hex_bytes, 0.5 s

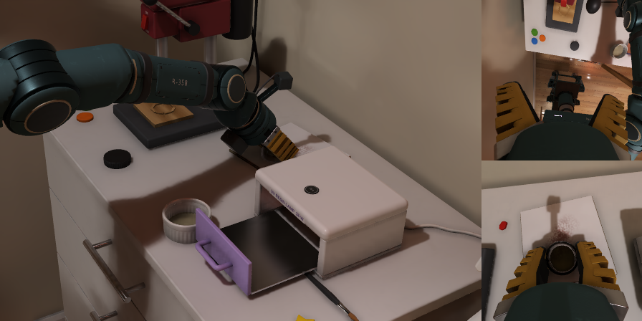R 80 720 1190, 51 76 40, 61 0 -79, 40. L -268 379 1199, 0 100 0, 53 0 -85, 87. Camera 751, 1 53 85, 100 -3 0

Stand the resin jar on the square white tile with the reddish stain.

7FA7FA80B8008008002BF7FF7FE8008008007FF009
